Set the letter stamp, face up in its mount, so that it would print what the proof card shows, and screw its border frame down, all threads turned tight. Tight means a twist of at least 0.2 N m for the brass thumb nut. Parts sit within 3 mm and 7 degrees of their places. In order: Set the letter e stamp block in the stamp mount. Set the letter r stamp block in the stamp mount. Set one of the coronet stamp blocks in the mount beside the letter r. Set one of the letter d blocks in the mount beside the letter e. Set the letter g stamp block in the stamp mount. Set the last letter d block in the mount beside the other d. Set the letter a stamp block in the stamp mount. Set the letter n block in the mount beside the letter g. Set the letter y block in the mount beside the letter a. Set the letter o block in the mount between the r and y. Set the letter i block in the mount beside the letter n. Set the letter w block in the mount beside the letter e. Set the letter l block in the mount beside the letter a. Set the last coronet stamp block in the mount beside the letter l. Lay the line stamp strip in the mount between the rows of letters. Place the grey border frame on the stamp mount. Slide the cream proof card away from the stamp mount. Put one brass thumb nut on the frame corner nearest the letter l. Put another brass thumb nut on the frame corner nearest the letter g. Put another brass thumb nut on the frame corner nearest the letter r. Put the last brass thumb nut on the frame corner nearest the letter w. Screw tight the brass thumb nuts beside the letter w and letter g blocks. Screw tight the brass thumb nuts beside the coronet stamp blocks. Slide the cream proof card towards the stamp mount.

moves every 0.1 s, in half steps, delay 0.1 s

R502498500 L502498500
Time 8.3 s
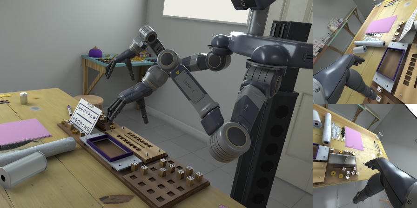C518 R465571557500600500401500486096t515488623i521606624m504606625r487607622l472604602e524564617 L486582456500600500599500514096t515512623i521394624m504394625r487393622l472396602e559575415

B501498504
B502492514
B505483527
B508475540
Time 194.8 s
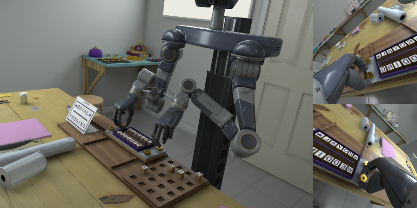C518 R476617525499600500420499440019t515530624i524564625m506564625r490543555l478542550e510614601 L517612480496600495558507581028t515475625i523432625m506432626r490460566l479461559e592599467

Rt501505498m500497499 L500502502
R502502502500498498500t500502500i500499500m500499500 L500506502
R502502502498486502500t500499500i500501500m500501500 L500506502
R502500502495470505500t500498500i500502500m500502500e535504518 L500506502
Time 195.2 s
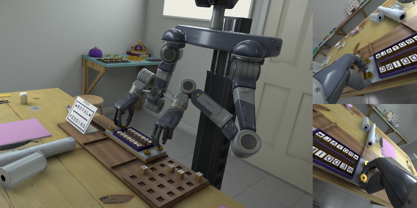C518 R476617525499600499423499436020t515529624i524565626m506565625r490543555l478542550e512614602 L516613480496600495558506581028t515475625i523432625m506432626r490460566l479461559e593599467

R502498502493464507500t500497500i500503500m500504500e505494539 L502508502
R502500502495452505500t500497500 L502510500
R501502504498428502500m500501500 L500510500
R501502504500410500500i500501500r500499502l500499501 L500510502
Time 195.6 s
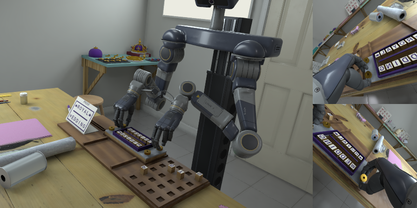C518 R476617525497600496454495411027t515526624i524568626m506568625r490543555l478542550e507611613 L516615480496600495558507581028t515475625i523432625m506432626r490460566l479461559e594600467

R500498502498402500500r500498506l501498505 L502510502
R498496500498396498500 L502508500
R496496499498392498500
R498496498498390500500t499500500
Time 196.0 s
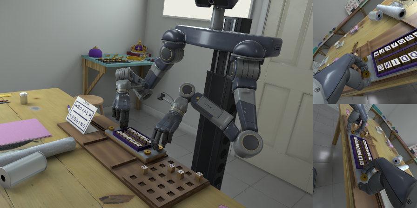C518 R476618526502600495529495404028t515525624i524568626m506568625r490541561l479540555e485599619 L516617480496600495558507581028t515475625i523432625m506432626r490460566l479461559e595600468

R498496498498390500500
R500496498498390500500e406432435
R503498496498390498500
R503498496500392500500t500505500i500495500m500501501r500499505l500499504 Lt500495500i500502501m500505500
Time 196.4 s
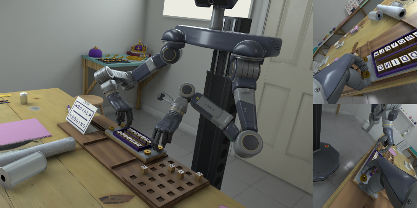C518 R475617526506600497590494457027t515525625i524568626m506567625r490541561l479540555e465585606 L516617480496600495558507581028t515475625i523432625m506432626r490460566l479461559e596600468

R503498496500408500500t500506500i500494500e445438418 Lt500494500i500503501m500506500
R501498496500434500500e453426445 L502498500500506500500i500504500
R500498500500490500500t500503499i499499499m500498499r500500501e474452496 L502498500500530500500t500498499i500501499m500501499
R502498502500546500500t500506498i499497499m500496499r500500498l501501499e504496549 L502498500500558500500t501494498i500502499m500502498r500500499l500500499
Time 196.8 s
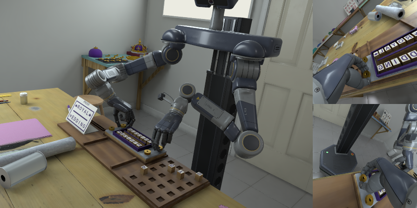C518 R475617525506600500600494499022t515529625i524564626m506568625r490540566l478539559e456572596 L516617480496600495566506575021t515472625i523435625m506436626r490460566l479461559e599599467

R503500505500586500500t501510497i499494498m500495498r500500497l501501497 L504500501500586500500t500489497i500503499m500504498r500500497l500500497
R503500505500604500500 L504500501500604500500t500488497i500505499m500505498e599412442
R504498503498602500500t503511497i499494498m500496499r500500497l501500497e560554589 L504500501502602500500r500500497
R504498503498592502500r500500497 L502500498502592500500m500506498r500500497l501499498
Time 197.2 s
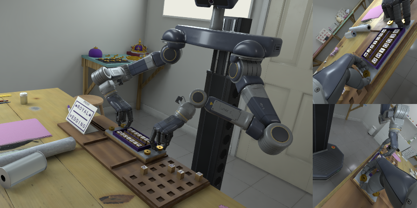C518 R475617525505600496576494435019t514530624i524563625m506565624r490540563l479540556e465581615 L517617480495600498599505515019t516469624i524436625m506436625r490460563l479461557e617582455

R504498503500586500500l500500498 L502498498502586500500l501499498
R504498503500582500500r500500497l500500498 L502498498502582500500r500500497l501499498e494426462
R504500503500580500500l500500498 L501498496502580502500i499505499r500500497l500500498
R504500503500584500500 L498498498502584502500
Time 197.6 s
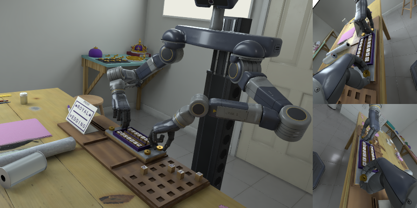C518 R475617526502600494523494403018t514531624i524564625m506565625r490540560l479540554e478589626 L517617479495600502589505454019t516469624i524435625m506436625r490460560l479460554e617566447

R504500501500592500500t503509498i499493498m500495498r500501497l500501498 L498498498502592500500t499491498r500499497l500500498
R504500501500596500500 L498498498502600500500
R504498501500600500500 L498498500502602500500
R504498501502600500500t502508498i499494499m500496499r500501499l500501499 L498498500500602500500t499493498i499505499m500506498l500499499e391480487
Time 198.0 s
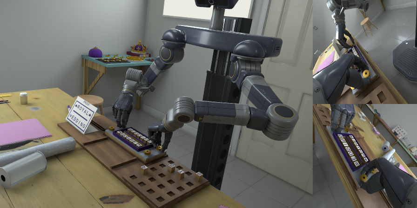C518 R476617525498600494454494412018t515531624i524564625m506565625r490541557l478541552e493601622 L516617479498600506537506407019t516469624i524435625m506436625r490459557l479460552e600566443

R502498500502590502500t501503499i499498499m500499499 L498498500500592500500t500497499i500502499m500502499
R502498500502574502500t499500500i500501500m500501500r500500501l500500501 L498498502500574500500t501500500i500499500m500499500l500500501
R504500503502526500500t500499500i500502500m500502500l500499501 L502498502500524500500t500501500i500497500m500498500r500500501l500501501
R503502505502468500500t500498500i500503500m500503500 L504498503500466500500t500503500i500496500m500497500e535504498
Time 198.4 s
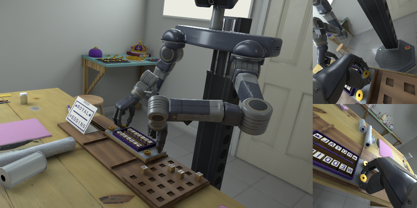C518 R476617525495600496418494443022t514529624i524565625m506566625r490541557l478541552e501610608 L516617479500600506490506401022t517471625i524434625m506434625r490459557l478459552e585563443

R501502506502428500500 L504500503500428500500m500497500
R501500504500410500500m500501500 L504500503500412500500i500499500e595516504
R501502504500404500500m500499500e437436570 L502498502500406500500t499502500r500500502l501500502
R500502502500402498500m500499500 L502500502500404500500
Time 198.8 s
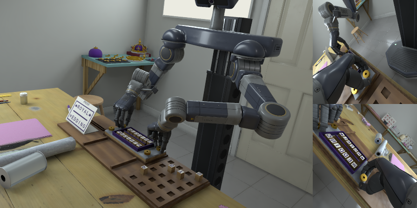C518 R476617526497600495466494406025t515527624i524567625m506568625r490541558l478540552e490599624 L516617479497600505549506413027t516473625i524431625m506432625r490459558l478460553e603566443

R498500502500402498500e429432524 L504500503500404500500
R498498502498410500500 L504500503500410500500r500501501e564500517
R498498500498416500500m500498500 L503500505500418502500e544528526
R498498500498418498500 L501498504500420502500r500500502l500501502e527552531
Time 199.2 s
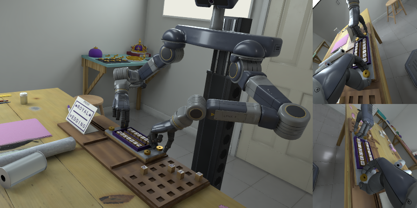C518 R475617526501600495533495406025t515527624i524567625m506568625r490541558l478540552e475586626 L517617480495600502593505462028t516474625i524432625m506432625r491460560l479460554e618568448

R500498500498418498500 L501498504500418500500r499499504l500502503
R500498500500416500500 L500498502500416500500r500500504
R500500500500410500500 L500498500498408500500r500501503l500500502
R500500498500400500500 L500500500498398500500r500500502
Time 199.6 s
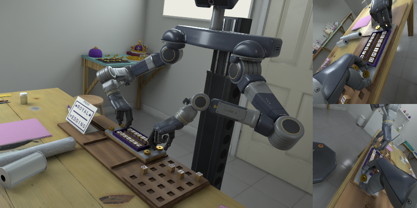C518 R475617525505600497583494444025t515527624i524567625m506567625r490541558l478540552e463579613 L517617480494600499597506525028t515474625i524432625m506431625r490460564l479462558e616585456

R500500498500400500500t500504500i500495500m500501500r500499508l501499507e452454400 L500500502498398500500t500494500i500505500m500505500r500500502l500499502
R500500498500414500500 L500500502498410500500
R500498500500448500500t500504500i499495500l501499506 L504502503498446498500i500505500m500505500
R502498500500506500500t500502499i499500499m500498499 L504502501498504498500t500497499i499500500m500501499
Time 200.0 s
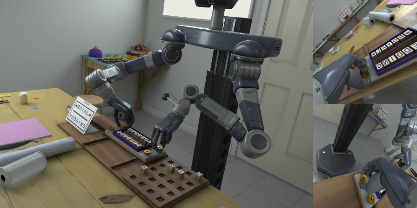C518 R475617525507600500600493502021t515529624i524564626m506568625r490540565l479539559e456572595 L516617480495600496564507576021t515471625i524436625m506434626r490460566l478461559e598599467

R504500503500558502500t500507498i499499499m500496499r500501498l500500498e516520558 L504502499498558498500t500494498i499501499m500503498r500500498l501500499
R504500503500592502500t500508498i499497499m500495499r500500497l501500497 L504502499498592498500t500490497i499503499m500505498r500500497l501500497
R504500503500604500500t501506498i500497499m500497499 L506502499500606498500t499489497m500505498
R504498503498600500500t502507498m500497499r500500497l501501497e553538590 L505502497500600498500i500504499m500506498r500500497l501500497
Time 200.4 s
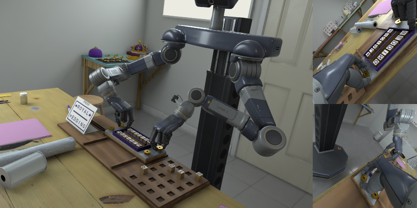C518 R475617525505600497584494446019t514530624i524564625m506566625r490540563l479539557e463579612 L517617480495600498596506527019t516469624i523436625m506435625r490460564l479461557e615586458

R502498502498590500500t502508498i500497499m500496499r500500497 L503502496502590500500i500505499r500500497l501500498
R502498502500584500500i499497499l500500498 L503500496502586500500l500500498
R504498503500582500500t502509498i499495499m500495499r500500497l500500498 L501500496502582500500i499504499r500500497l500500498
R504500503500580500500t502507498l500500498 L499500496500580500500
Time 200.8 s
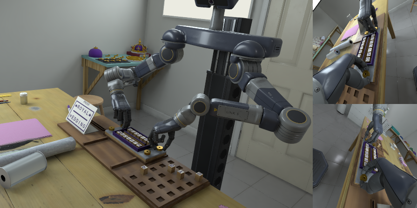C518 R476617526501600494526494404019t514532624i524564625m506566625r490540559l479540554e475586626 L517617480495600502590505457018t516469624i524437625m506435625r491460560l479461554e618567447

R504500503500584500500t502508498m500494498r500501497l500501498 L499500496500584502500r499500497l500499498
R504500501500590500500l500501498 L498500498502592500500
R502500500500596500500 L498500498502598500500
R502500500500600500500r499501499l500501499 L496500499502602500500r500499499l500499498e397494486
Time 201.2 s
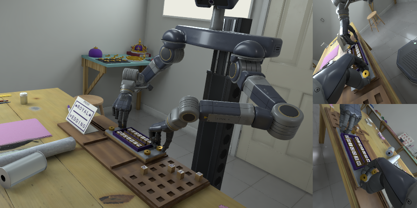C518 R476617525498600494468494406018t515531624i524564625m507566625r490541557l479541552e487597626 L517617479497600504551505414018t516469624i524436625m506435625r490460558l479460553e605566444

R502498502500598500500t502506499i499496499m500496499 L496500501502600500500t499493498i499504499m500505499l500499499
R500498502502588500500t500502500i500499500m500499500r500501500 L498498502500590500500t500498500i500501500m500502500l501500500e397480497
R502500502502572500500t499500500i500501500m500501500r501499501l500499501 L498498502500572500500t500501500i500499500m500499500r500501501l500501501
R504500503502542500500t499499499i500503500m500503500 L498498502500542500500t500502500i500498500m500497500
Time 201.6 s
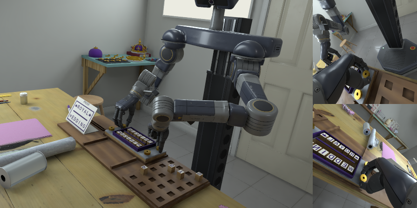C518 R476617525495600495417494444020t514530624i524565625m507566625r490542557l478541551e499609609 L516617479500600506488506401020t517470624i524435625m506435625r490459557l479459552e584563443

Rt500499499m500503500 L500498502500516500500t499503500i500497500m500496500
R502502502502502500500
Rm500499500 Lm500500499
R502500502502496500500m500499500 L502498502500494500500t499502500m500501500r500500503l500500503
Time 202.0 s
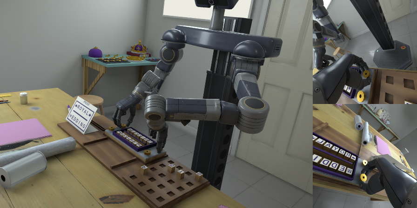C518 R476617525495600497414494450024t514529623i524567625m507569625r491541558l478540552e499610606 L516617479501600506481506402026t516473624i524433625m506431625r490460558l478460552e582562443

R500500502500470502500 L502500502500470500500r500500504l501500503e529502497
R500500502500442502500 L504500501500444500500i500499500r500501503
R501500504500422500500t500498501r500500501l501500501 L506498503500422500500r500499504l500500502
R504500503500408498500 L504498503500410500500r500499504l500500502e599516505
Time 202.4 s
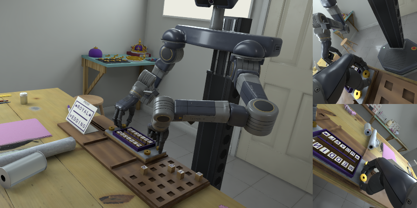C518 R476617525496600495445494416025t514528624i524567625m507568625r491541558l479540552e494604618 L517617479498600505528506404027t516474624i524432625m506432625r490460563l478460556e594565443

R502500502500404498500r500500502l500500502 L502500500500406500500
R500498502500404500500e433424545 L502500500500404500500m501499500l500500502e591502514
R498498502498404500500i500501500 L504500503500406500500
R496500501498410498500 L503500505500412500500e560506518
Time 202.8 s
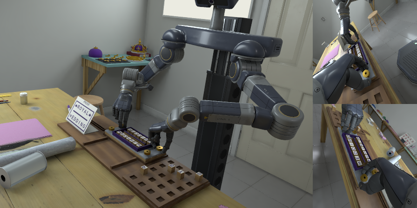C518 R476617526500600495505495400026t515527624i524567625m507569625r491541560l478540554e479588628 L517617479496600503579505438028t516474624i524432625m507431625r490460566l478460558e613565445

R496498499498418498500 L501500504500418502500e542532526
R498498500498420498500 L501498504500420502500
R500498500498416500500 L501498504500418500500l501501501e506572538
R500498498498414500500r499500501 L500498502500414500500
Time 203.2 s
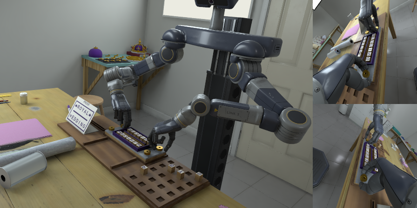C518 R475617526503600496562494422026t514527624i524568625m507567625r491541560l478540554e467579621 L517617480494600500600506495028t515475624i524432625m507431625r490460566l478460559e619575452

R500500498500408500500 L500500500498406500500m499501500
R500500498500398500500 L500500500498398500500
R500500498500402500500t501505500i500495500m500496500r500500506l501499505 L500498502498400500500t500495500i500505500m500505500
R500500498500416500500e471466412 L502500502498414500500m500505500e399558544
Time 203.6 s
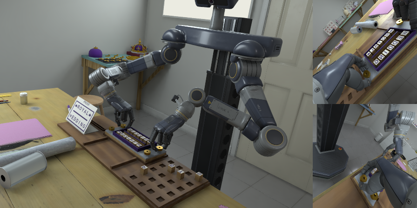C518 R475617525506600499598494483024t514527624i524567625m507567625r490540562l478540555e457573601 L516616480494600497578507562026t515474624i524432625m506433625r490460566l479461559e605596464

R502500500500458500500m500495500 L504502503498456498500t500495500i500505500m500505500
R502500500500518502500t500503499i499500500m500500499r500500501 L504504501498516498500t500498499i500501499m500501499
R504500503500568502500t499507498i499499499m500498499r500500498l500500499 L504502499498566498500t500494498i499502499m500503498r500500499l500500499
R503500505500598500500t500511497i499496499m499496498r500500497l500500497e536536598 L506502499498598498500t500490497i499504499m500504498r500500497l501500497e599422446
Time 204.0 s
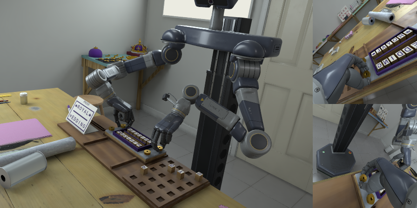C518 R475617525505600498597494478021t515529624i524565625m507565625r490540566l479539559e458574602 L516617480494600496580507560021t516471624i524435625m506435625r490460566l479461559e606595463

R503500505500604500500t501511497m499495498r500500497 L506502499500606498500m500505498
R504498503500596500500i499495499m499494498r500500497l501500497 L504502499502598498500t499490497m500506498r500500497
R502500502500590500500r500500497e552526574 L504502499502590500500t499492498i499505498r500500497l500500498
R502500502498584500500t503510498r500500497l501501498 L503500496500584500500l500500498
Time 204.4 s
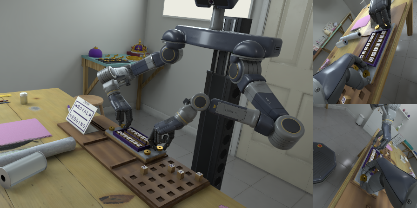C518 R475617525504600496558494419018t514531624i523564625m506565625r490540562l479539555e468580622 L517617480494600500599506490019t516469624i523436625m506435625r490460562l479461556e619573451

R504498503498580500500r500500497l500500498 L503500496500578500500t499492498r500500497l500500498e481438466
R504500503500578500500 L501500496502576500500r500500497l500499498
R504500503502582500500r500501497l500500498 L499500496502584500500
R504500501502590500500 L498500498500594500500r500499498l500499498
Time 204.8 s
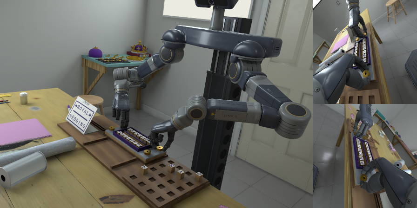C518 R476617526500600494501494400018t514532624i523565625m506565625r490540559l479540553e478587629 L517617479496600503577505436019t516469624i523436625m506435625r490460559l479460553e613565445

R504500501500596502500e564574468 L498500498500598500500
R502500500500600502500m500493497r499501498l500501499 L498500500502600500500
R502500500500598500500t502506498i500496499m500495498r500501499 L498500500502600500500t499494499i500504500m500504499e390484491
R502500500500588500500t500502500i500499500m500499500r500500501 L498498502500588498500t500498500i500501500m500501500
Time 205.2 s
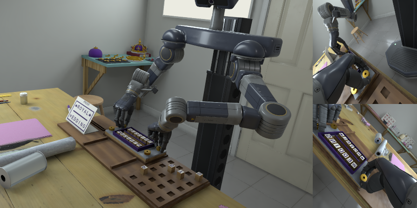C518 R476617525496600495428494430019t514531624i524564625m506565625r490542557l479541551e492603618 L517617479499600506506506400019t516469624i524436625m506435625r491459558l479460552e593564442

R502500500502562502500t499500500i500501500m500502500r500499501l500499501 L498498502500564498500t500501500i500499500m500499500
R502500502502506502500t500499500i500503500m500503500 L500498502500508500500t500502500i500497500m500498500
R501500504502454500500t501498499i500504500m500504500 L502498502500454500500m500498500e549510498
R501500506502422500500i500503500 L504498503500422500500
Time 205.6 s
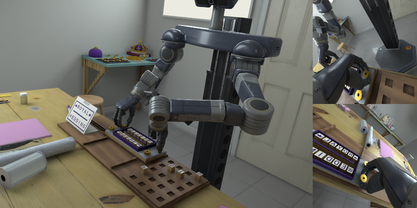C518 R476617525495600495427494432024t514528625i524567625m506567625r490541558l478540552e493605615 L516617479500600506505506400023t516471624i524433625m506433625r491459558l479460552e589563442

R501502504502406500500m500501500 L504500503500410500500m500499500e599512505
R501504504502402500500t500498500r500500502l501500502 L504500503500404500500i500501500
R499502504500402498500r500498503l501499504 L502500502500404500500e591500514
R496500501498406498500t500498501r500500505l500500503e436426517 L502500502500406502500
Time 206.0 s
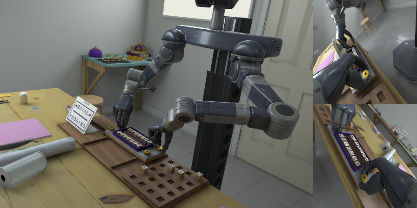C518 R476617526499600495489495401026t515527624i524568625m506569625r490540560l479539554e479588629 L517617479496600504568505427024t516471624i524434625m506432625r491459558l479460552e610565444

R494500501498412498500t500497501l500500502 L502500502500414500500m500499500e558504516
R496500499498416500500r500500502l500500502 L501498504500420500500e540536525
R498498500498418500500t499498500r500500501 L501500504500420500500m500501500
R500498500498416500500r500500501 L502500502500416500500m500501500e506572538
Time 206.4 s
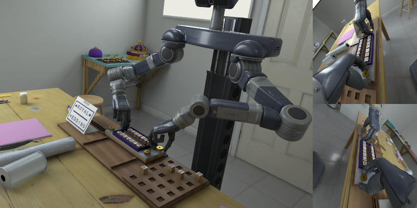C518 R475617526502600495550495414028t515525625i524568625m506568625r490540563l478539557e468578625 L517617480495600501598505481025t515472624i524434625m506431625r491459558l479460552e619570449

R502498498500414498500t500501500 L502500502500414502500
R502500498500406498500t500501500m501501501 L500500502498406500500i499500499
R500500498500398500500i500499500r500500503l500500502 L498498500498396500500t499500500i500501500r500501503l500501502
R500500498500402500500t500505500i500495500m501496501e461464396 L500498500498400500500t499499500m500501500r500501508l500501507
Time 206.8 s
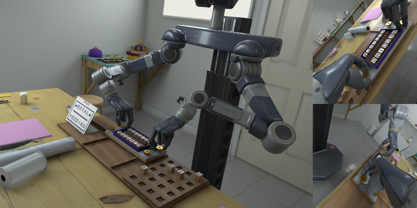C518 R475617525506600497594494467027t515525624i524568625m506568625r490540564l478539558e458573607 L516617480494600498587506549024t516472624i523434625m506432625r491459558l479460552e610591461

R502500498502418500500m500495500r500500502 L502500500498416498500t500495499i500503500m500503499r499500507e401556542
R502498500502464502500t500505500i500495500m500494500 L504502503498462498500t501490498i499505499m500505499r499499501l500500502
R502500502500524502500t500503499i500499500m500498499 L504504503498522498500t500501500i500503500m500505500r500500502l500500502
R501500504500572500500t500507498i499498499m500497498r500500498l501500499 L504502499498570498500t499500500i500501500m500500501
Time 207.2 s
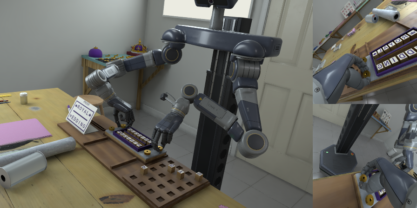C518 R475617525506600499600494493021t515528625i524564626m507565626r490540566l478539559e455570599 L516617480495600496571507570020t516470624i523436625m506435625r490460563l478461558e602597465

R501500504500600500500t501511496i499496498m499495497r500500497l501501497e536534599 L504502499498600498500t499496499i500502499m500501499r500500501l501500501e599418444
R502500502500604500500t501510497 L506504501500606498500t500489497i499504498m500502498r500500497l501500497
R502500502500592500500t501510498i499495499m499493498r500500497l501500497e546526585 L506502499502594498500t501489497i499505498m500504498l501499497
R502500500500584500500t501506499i500497499m500495498r500500497l500500498 L502500498502586500500i499506499r500500497
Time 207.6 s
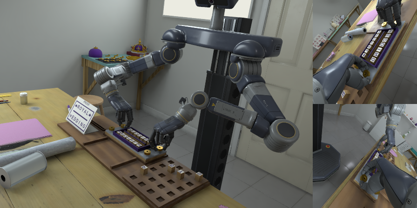C518 R475617526504600496570494428018t515531624i524563625m506566625r490540563l479540556e464577619 L517617480495600499600505506019t515468623i524435625m506434625r490460563l479461557e618577453

R502500500500580500500l500500498 L500500498502582500500t500493498m500506498r500500497l501500498
R502500502500578502500m500494498r500500497l500500498 L501500496502578500500i499507498l500500498e483440469
R502500502500578502500l500501498 L501500496500578500500i499507498r500500497l500500498
R504500503500584500500t501507498i499496499m500493498r500501497l500501498 L500498498500584500500r500499497l500500498
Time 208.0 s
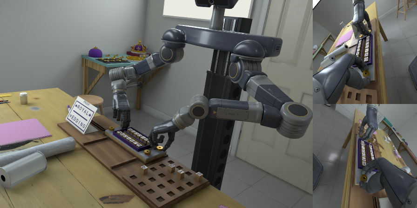C518 R476617525501600494517494402020t513530624i524564625m506566626r490540560l479540554e474581630 L517617479495600502586505449019t516468623i524435625m506434625r490460560l479460554e616564446

R504500503500592500500t504509497l500501498 L498498498502592500500
R504500501500596500500t507510498i498494499r500501498l500501498 L498498500502598500500r500499498l500499498
R506498501500600500500t510510498i498493499 L500498500500602500500e397494486
R510498500498598500500t508510498i499494498 L500500502500600500500t499494499i499505499m500502499
